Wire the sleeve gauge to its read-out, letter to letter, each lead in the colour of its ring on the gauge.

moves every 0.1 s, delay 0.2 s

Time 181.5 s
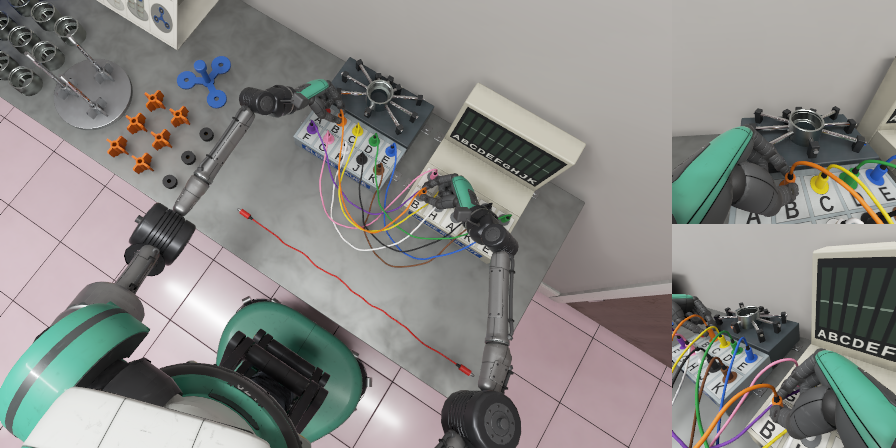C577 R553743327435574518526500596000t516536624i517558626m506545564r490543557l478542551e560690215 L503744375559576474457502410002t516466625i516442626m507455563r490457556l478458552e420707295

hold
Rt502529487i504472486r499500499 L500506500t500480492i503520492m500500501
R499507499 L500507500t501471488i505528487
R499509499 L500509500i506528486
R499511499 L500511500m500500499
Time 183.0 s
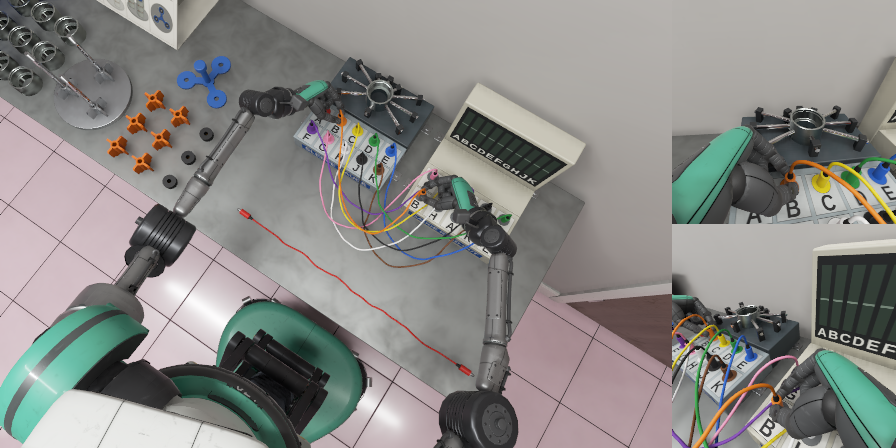C577 R553744326435574519526499596000t517536624i517558626m506545563r489543556l478542551e560691215 L503746375560576475458503410001t516465624i516443625m507455563r490457556l478458552e420708295

L501517499
L500518498t501471487l500500499
hold
hold
hold
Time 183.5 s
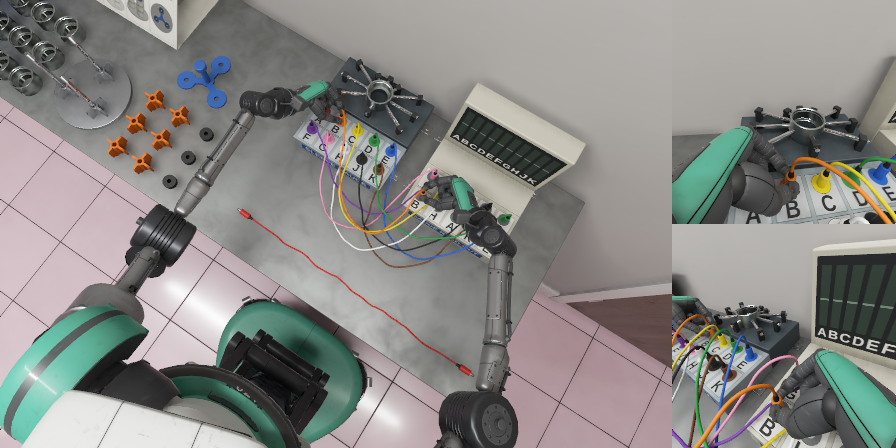C577 R553744326435574519527499596000t517536624i517558626m506545563r489543556l478542551e560691215 L503746375560576475458504409001t518465624i516443625m507455563r490457556l478458551e420708295

hold
R500505499 L501506499
R499500499 L501500499
R499499500t500521492i502479491m500500502r500499502l501500501 L501499499
Rt500506497i500494497m500499504r500499504l501498505
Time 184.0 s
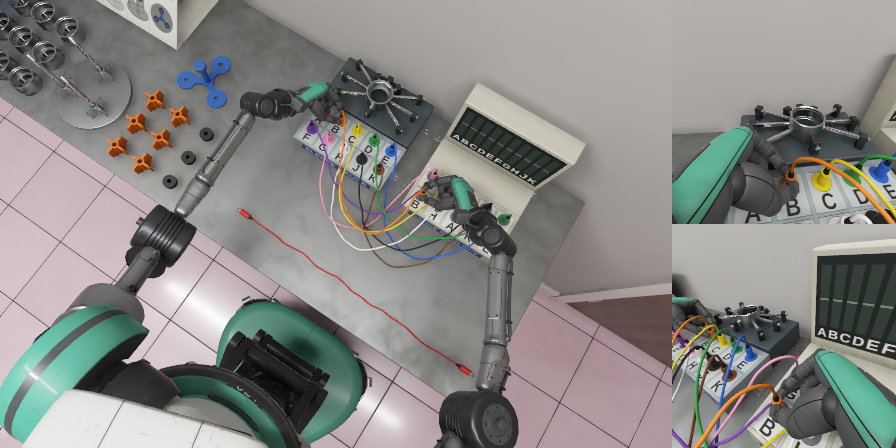C577 R553744326435574518526499596000t517536624i517558626m506545563r489543556l478542551e560691215 L503747375560576475458503409001t518464624i516442625m507455563r490457556l478458551e420708295

Rt499495500i499504500m500497508r501497507l501497506
Rt500493500i500505500m500499509r501498508l501498507 Lt502479492i504522491r500500499
Rt500494500i499505500m500500508r500499505 Lt502477491i504523490
Rm500502506r500500503 Lt503474489i505526488
Rt500499500i500501500m500501504l500500501 Lt503472488i505529486
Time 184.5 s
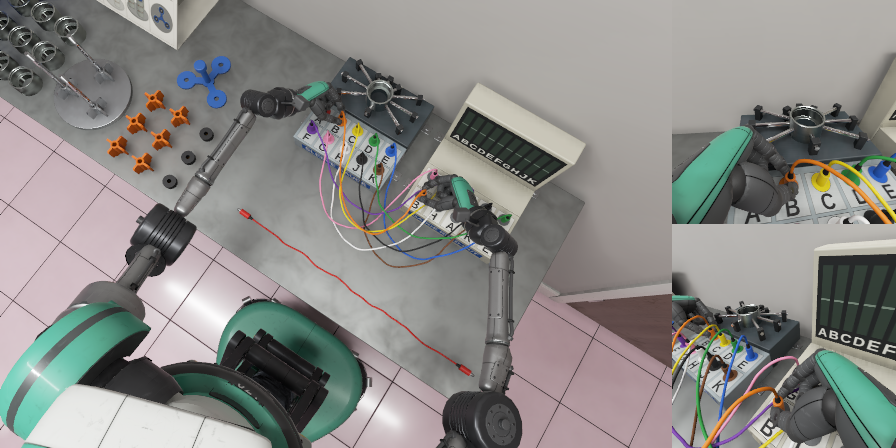C577 R553744326435574517526500597004t515533624i515562625m506542570r490540563l479539557e561691214 L503746375559577474457502410001t516465624i516442626m507455563r490457556l478458551e420708295

Ri500499500m500501503r500500501
Rt500501500 Lt502479492i504522491
Lt503477491i505524490
Rm500500499 Lt503474489i505526488
Rm500500499 Lt504472488i506529486
R501499500
R501494500499500498500m500500499 Lt503474489i505526488
R500488500499500495500m500500498e508487498 Lt504472488i506529486
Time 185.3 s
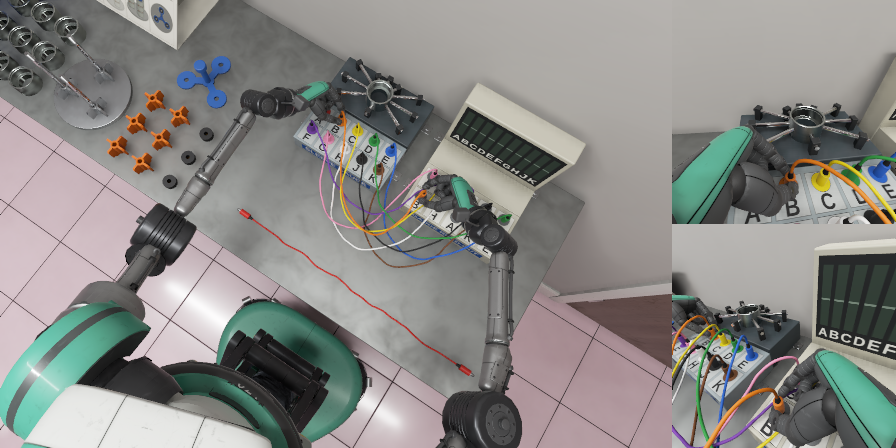C577 R553744326435574517526501597009t515530624i515563625m506544576r490540566l479539559e560691214 L503746375559577474457502410001t517465624i516442626m507455563r490457556l478458550e420708294

R500490500
R500496499
hold
Rt500502500i500497500m500499500
Rt500504500i501495500
hold
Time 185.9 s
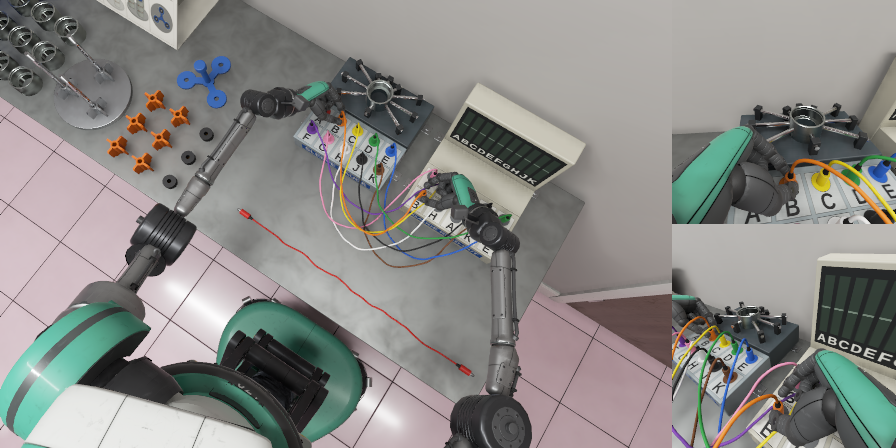C577 R553741326438577517526500597009t515530624i515563625m506544575r490540566l479539559e563687213 L503746375559577474457502410001t517465624i516442626m507455563r490457556l478458550e420708294

Rt500504500i501495500
Rt500504500i500497500
hold
Rt500503499i500496499m500500499
Rt501510497i502488496m500500497r500500498l500500498
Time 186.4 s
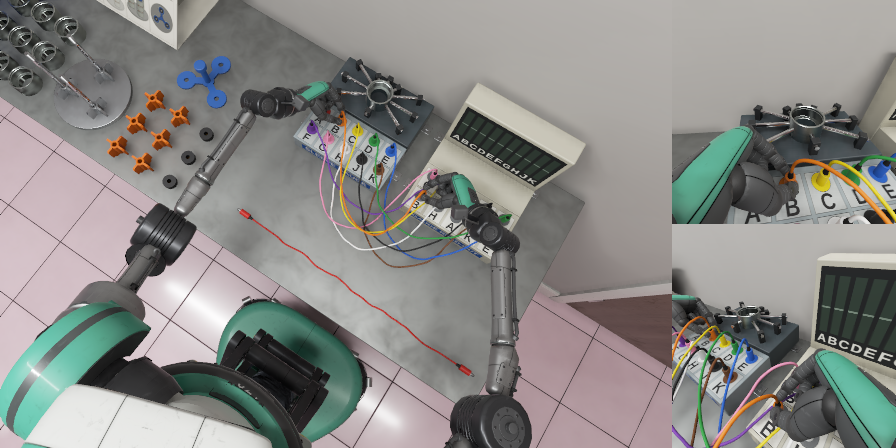C577 R553741326438577516526500597000t515536624i516557626m506543575r490540566l479539559e563687213 L503747375559577474457502410001t517465624i516442626m507455563r490457556l478458550e420708294

R500500500t501517493i503481492r500500497l501500497
R500501501i503483493m500500497
R499503502t502515495i503485494m500500497r500500497l501501497
Rt502513495i503486494m500500497r500500497
R499503500t501513496i502487495m500500497l500500498
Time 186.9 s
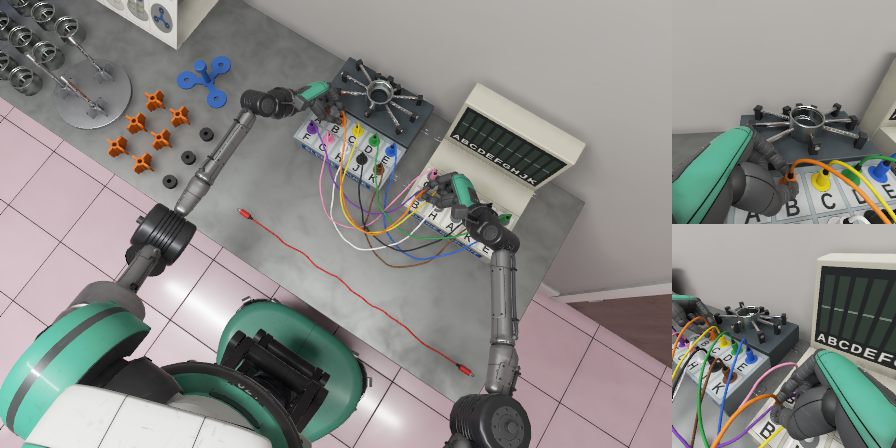C577 R553741327438577517526500597000t515538623i516554625m506543571r490540563l479539557e562687214 L503747375559577474457502410001t517464624i516442626m507455563r490457556l478458550e420708294

Rt500512496m500500497r500500497l500500498
Rt500511496i501488495m500500497l500500498
Ri502489496m500500497r500501497l500501498 Lt505472487
Rt500510497i502490496m500500497l500501498
hold
R499506499t500509497m500501498r499501499l500501499
R499510499i501491497l500501499
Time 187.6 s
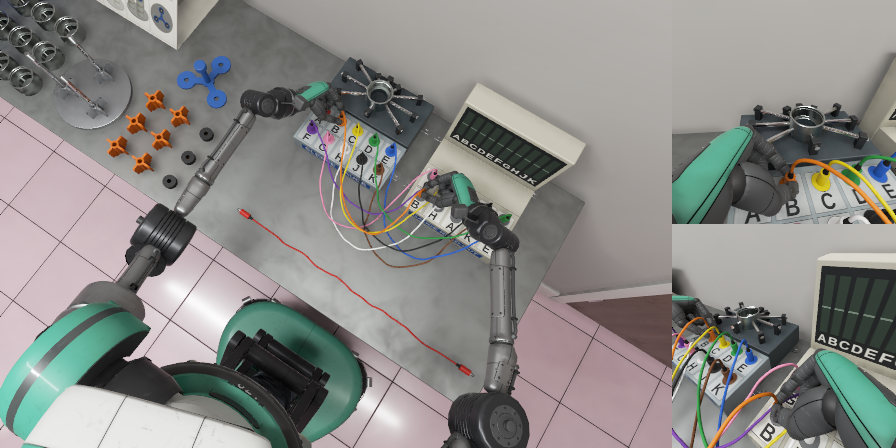C577 R553741327438577517526500596000t516537624i517554625m506544565r490541558l478541552e562687214 L503747375559577474457502410001t517464624i516442626m507455563r490457556l478458550e420708294

R499513498
R500516497t499510497i501490497r500501499
R500520496
R500522496t498506499i501494498
R499521496m500500501r500500501l501500501
